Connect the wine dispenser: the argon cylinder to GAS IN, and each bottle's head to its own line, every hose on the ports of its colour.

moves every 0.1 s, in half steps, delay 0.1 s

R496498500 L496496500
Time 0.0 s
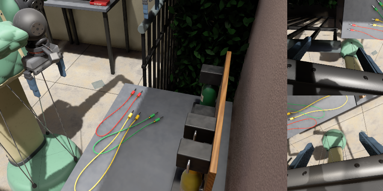C541 R420632422500600500452500413110e324594342 L509637572500600500452500412110e430562671

L496496500
B501501500
B502503500
B503504500
B503505500
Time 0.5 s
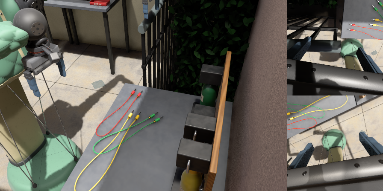C541 R420632423500600500452500413110e325594343 L509637572500600500452500412110e431562671

B504506500
B505507500
B505508500
B505508500
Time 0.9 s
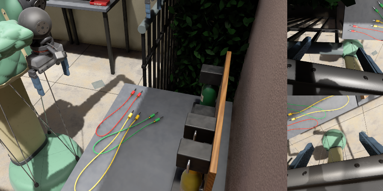C541 R424632424500600500452500413110e327594344 L512637574500600500452500412110e434562672

B506508500
B506508500
B506508500
B505508500
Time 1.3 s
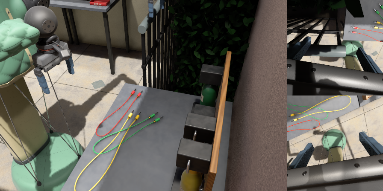C541 R427632426500600500452500413110e331594346 L516637576500600500452500412110e438562674

B505508500
B504507500
B504506500
B503504500
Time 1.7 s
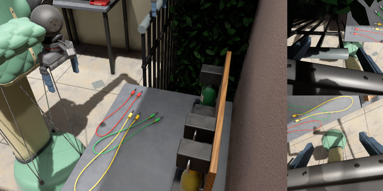C541 R431632428500600500452500413110e334594348 L519637577500600500452500412110e441562676

B502503500
R497498497 B502502500
hold
hold
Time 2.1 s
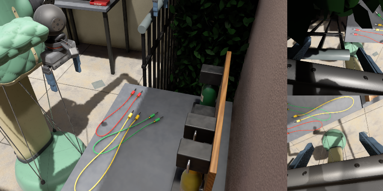C541 R432632429500600500452500413110e336594348 L521637578500600500452500413110e443562677

B500501500
B501503500
B502503500
B502503500
